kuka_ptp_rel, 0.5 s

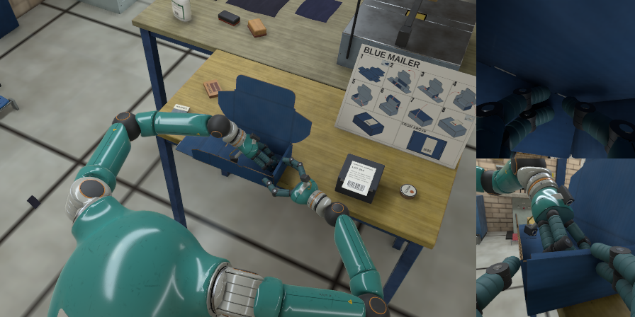R joints 60 75 -33 109 160 -32 -6, 538 -106 862, 26 96 -6, 96 -25 14, 77, tips 0 -46 145, 12 45 146, -12 51 146. L joints 103 51 -60 100 -104 48 112, 598 -66 827, 32 -69 -65, 81 56 -19, 9, tips 0 15 145, 12 -14 146, -12 -8 144. Torso joints 296. Base. Camera -269 -468 1976, 55 34 -77, 52 -86 -1

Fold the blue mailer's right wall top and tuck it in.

R: PTP_REL {A1 0.07, A2 -0.04, A3 -0.11, A4 0.34, A5 -0.22, A6 0.39, A7 0.20}
R: GRIP(76.1)
R: SET_thumb({thumb_x 0.0, thumb_y -0.9, thumb_z -0.5})
R: SET_index({index_x 0.0, index_y 2.8, index_z 0.8})
R: SET_middle({middle_x 0.0, middle_y -3.1, middle_z -0.1})
L: PTP_REL {A1 0.13, A2 -0.15, A3 0.02, A4 0.12, A5 -0.22, A6 0.15, A7 0.38}
L: GRIP(20.9)
L: SET_middle({middle_x 0.0, middle_y -7.5, middle_z 1.3})
